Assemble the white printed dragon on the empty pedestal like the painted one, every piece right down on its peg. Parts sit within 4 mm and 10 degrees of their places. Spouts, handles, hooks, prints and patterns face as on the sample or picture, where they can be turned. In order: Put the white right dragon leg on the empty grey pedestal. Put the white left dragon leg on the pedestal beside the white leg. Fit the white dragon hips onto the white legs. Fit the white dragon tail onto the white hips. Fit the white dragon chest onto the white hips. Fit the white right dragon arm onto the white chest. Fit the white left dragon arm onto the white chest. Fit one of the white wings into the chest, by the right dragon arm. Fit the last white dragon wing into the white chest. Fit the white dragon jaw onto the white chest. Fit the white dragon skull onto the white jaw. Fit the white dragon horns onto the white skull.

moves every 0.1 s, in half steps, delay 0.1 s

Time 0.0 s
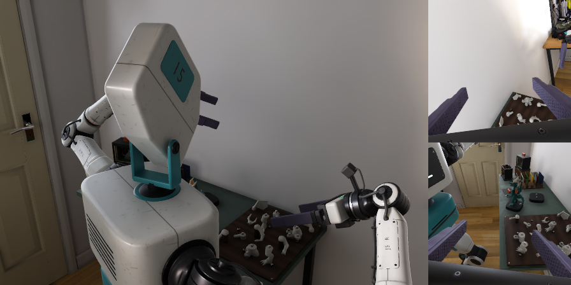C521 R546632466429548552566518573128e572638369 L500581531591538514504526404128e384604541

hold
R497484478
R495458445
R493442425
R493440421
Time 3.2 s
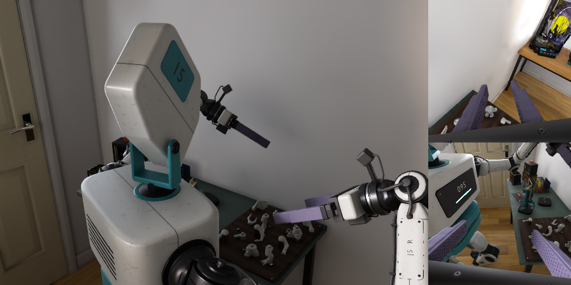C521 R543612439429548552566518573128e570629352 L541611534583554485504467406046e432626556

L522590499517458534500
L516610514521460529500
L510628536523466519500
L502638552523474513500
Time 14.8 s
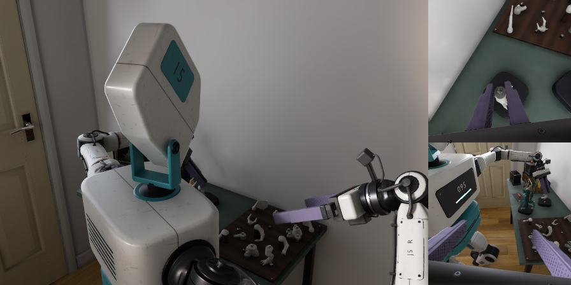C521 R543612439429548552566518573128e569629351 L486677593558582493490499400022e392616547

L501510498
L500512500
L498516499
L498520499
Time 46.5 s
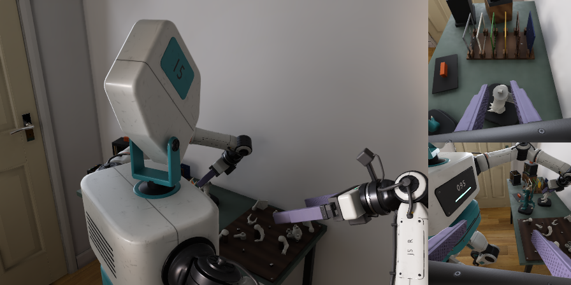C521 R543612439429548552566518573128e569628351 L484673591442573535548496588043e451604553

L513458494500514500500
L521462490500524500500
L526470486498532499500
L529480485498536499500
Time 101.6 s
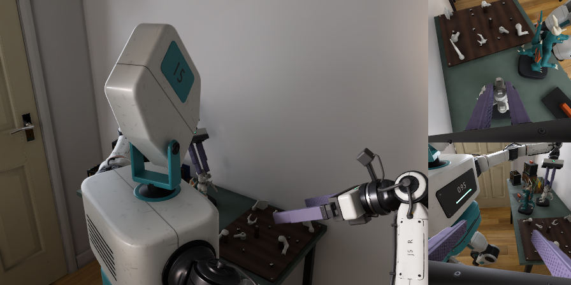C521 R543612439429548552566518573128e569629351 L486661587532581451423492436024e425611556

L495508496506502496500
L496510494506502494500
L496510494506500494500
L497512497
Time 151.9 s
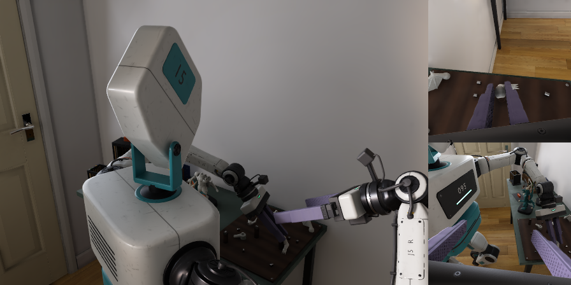C521 R544612440429548552566518573128e570630352 L555684513562574474462500407021e445613555

hold
hold
hold
hold
hold
hold
hold
L520436497
hold
hold
hold
hold
hold
hold
hold
hold
hold
L520436497
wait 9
L520436497
hold
hold
hold
hold
hold
L520436497
hold
hold
hold
hold
hold
hold
L520436497
hold
hold
hold
hold
hold
hold
L520436497
hold
hold
hold
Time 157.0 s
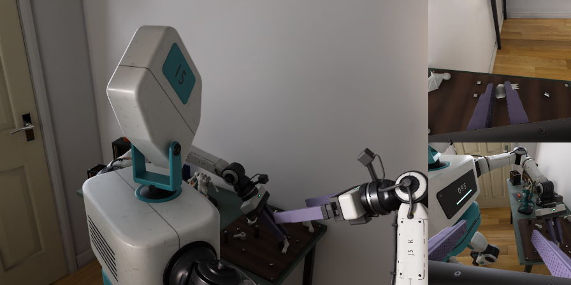C521 R544612440429548552566518573128e570630352 L555684513562574474462500407021e445613555

hold
hold
hold
L520436497
hold
hold
hold
L520434497
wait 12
L518438496
hold
hold
hold
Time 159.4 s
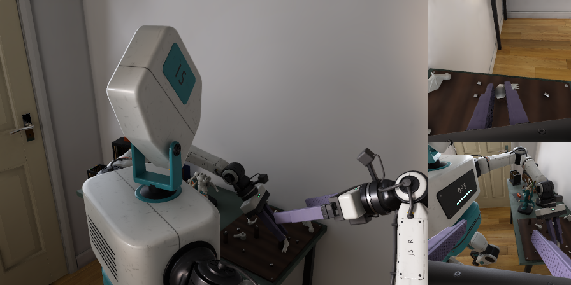C521 R544612440429548552566518573128e570630352 L555683513562574475462500407021e445613555

hold
hold
hold
L518438496
hold
hold
hold
hold
hold
hold
L518438496
hold
hold
hold
hold
hold
hold
L518438496
hold
hold
hold
hold
hold
L518438496
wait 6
L518438496
hold
hold
hold
hold
hold
L518438496
hold
hold
hold
hold
hold
L518438496
hold
hold
hold
hold
L518436496
hold
hold
hold
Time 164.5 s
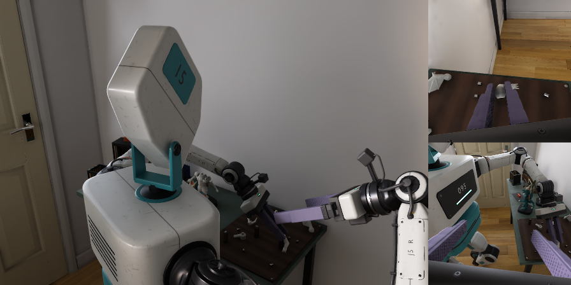C521 R544612440429548552566518573128e570630352 L555683513562574475462500407021e444613555

hold
hold
hold
hold
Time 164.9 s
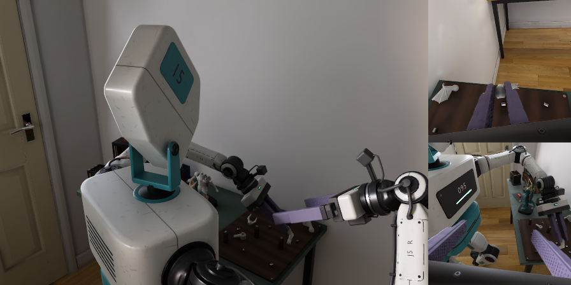C521 R543612439429548552566518573128e570630352 L557674512567569474462502407021e443611555

hold
hold
hold
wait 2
L499484502
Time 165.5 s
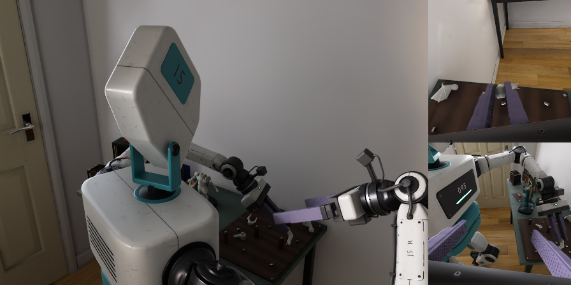C521 R543612439429548552566518573128e570630352 L557675512567569474462502407021e443611555

L496468505499502502500
L487450512499504502500
L476440525500506500500
L460438539500508500500
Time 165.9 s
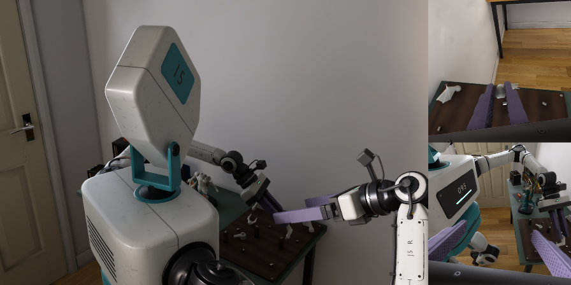C521 R543612439429548552566518573128e570630352 L556668514566570473461501408021e440610555

L447440551499510502500
L439450561501512503500
L436460566501514503500e443500498
L433470567499516502500e444504497
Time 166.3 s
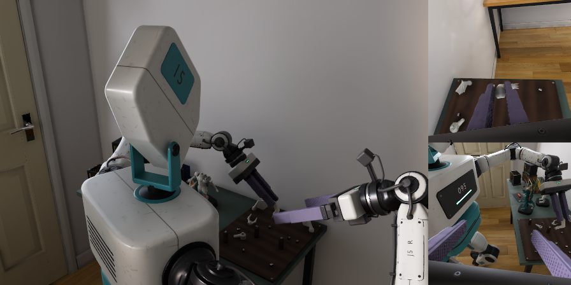C521 R543612439429548552566518573128e570630352 L545656525564570468454502411021e427609556

L430478568501516503500e451506495
L430486570501514503500e460504494
L430488570501514503500
L430496570501514503500
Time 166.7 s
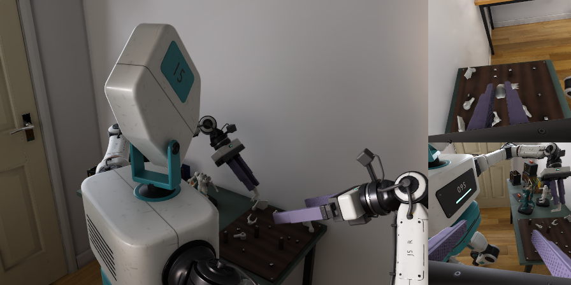C521 R543612439429548552566518573128e569629351 L530650540559571462444501417021e416610555

L429500572501516503500
L427502571501516503500
L427500571503514503500
L430502570503514503500
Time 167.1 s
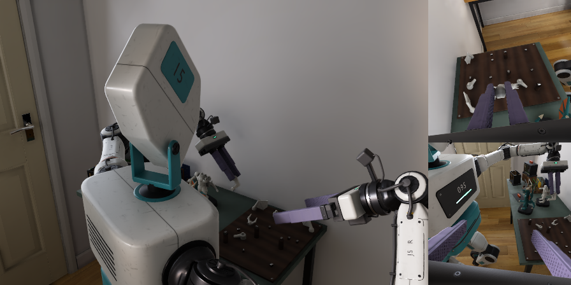C521 R543612439429548552566518573128e570629351 L514650556553572455435501424021e411612554

L430504570501516503500
L430512570501516503500
L435520568503514503500
L449534554503510503500
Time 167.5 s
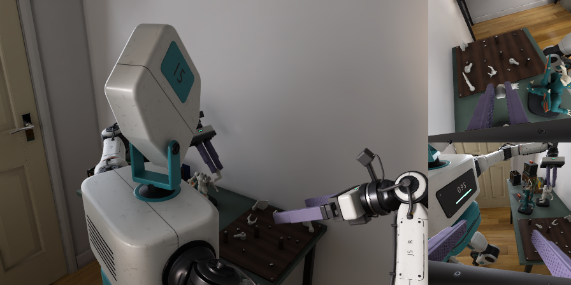C521 R543612439429548552566518573128e570629351 L500650570548573451428501431021e412612555

L465542536503508503500e518498502
L482538519e508500501
L495528507
L499518502
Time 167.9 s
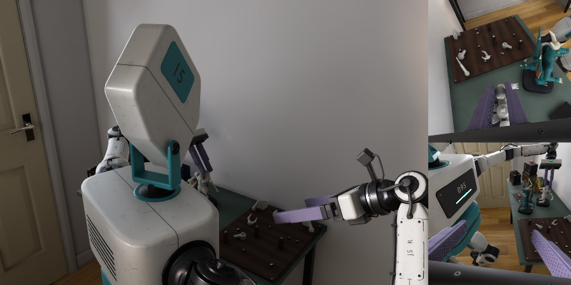C521 R543612439429548552566518573128e570629351 L489658581543574448423501437021e416613555

hold
hold
hold
L501504498
L501508498498498499500
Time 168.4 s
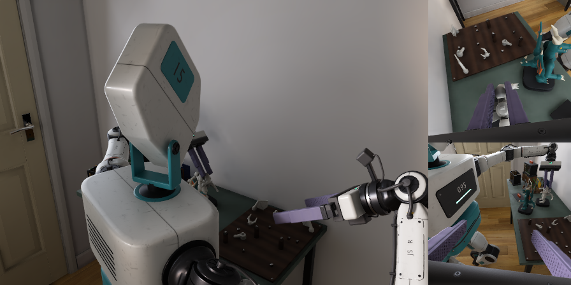C521 R543612439429548552566518573128e569629351 L489660581543574449423501437021e416614555

L500510500
L499510502501500498500
L497510501506500494500
L495512502508498495500
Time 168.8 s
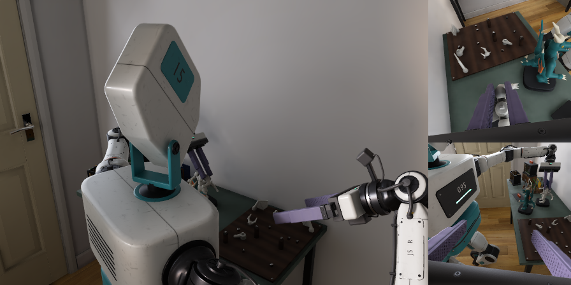C521 R543612439429548552566518573128e569629351 L489662581544574448423501436021e415614555

L494514504499498508500
L496514505489500519500
L499512504500502506500
L497510503512500490500
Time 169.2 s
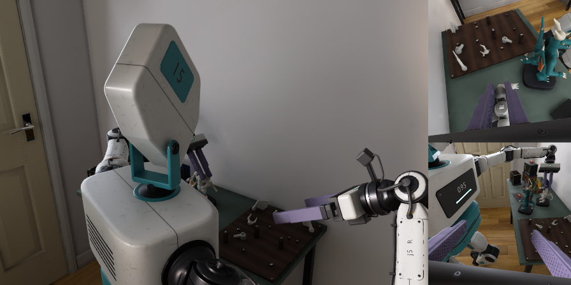C521 R543612439429548552566518573128e569629351 L489664581541575448423498436021e417615556

L495508502504500499500
L497508503490500516500
L502510501498500506500
L498510499512500490500
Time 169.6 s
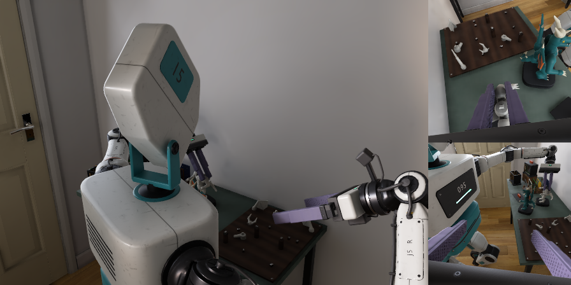C521 R543612439429548552566518573128e569629351 L489665582540575448423497436021e417615556

L496508499504500499500
L500510500490500516500
L502512501500502506500
L498512499512500490500
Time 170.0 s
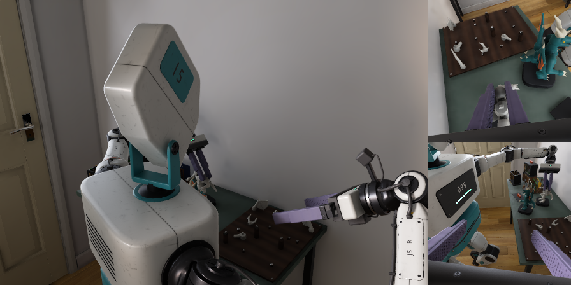C521 R543612439429548552566518573128e569629351 L489665581540576449423497436021e417615556

L498512499504500499500
L500512500490500516500
L502514501500500506500
L498512499512500490500
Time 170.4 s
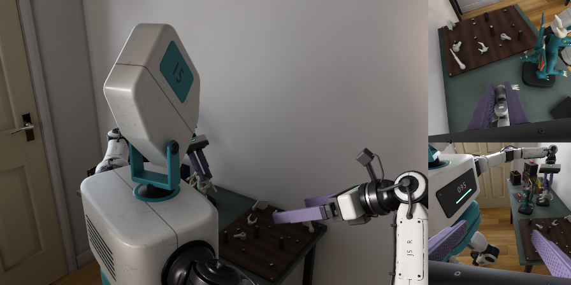C521 R543612439429548552566518573128e569629351 L489665581539577449423497437021e417615556

L496512501503500499500
L499512504488500515500
L501512503498500506500
L498512499512500490500
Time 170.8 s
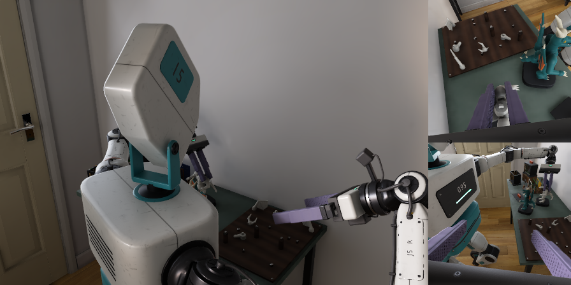C521 R543612439429548552566518573128e569629351 L489665581540577450423500437021e417615556

L496510501509500493500
L499508502496500505500
L502504501
L503500499
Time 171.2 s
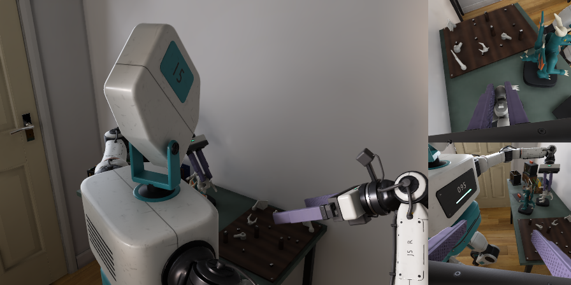C521 R543612439429548552566518573128e569629351 L489665581541577451422502437021e414615555

L503498499500500500500
hold
hold
hold
